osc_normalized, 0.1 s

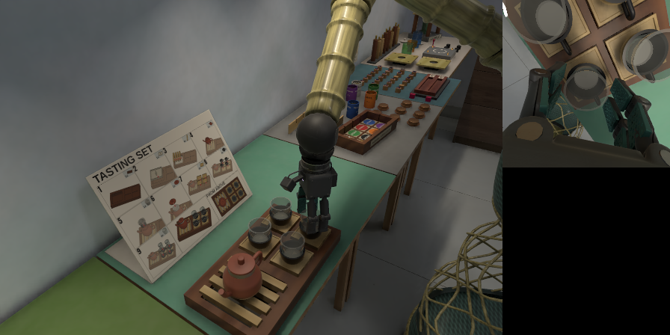R 654 113 850, 0 0 -100, 31 -95 0, 65. Camera 679 811 1460, 14 -82 -56, -99 -14 -4

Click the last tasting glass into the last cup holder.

[0.000, 0.000, 0.000, 0.000, 0.000, 0.000, -0.18]
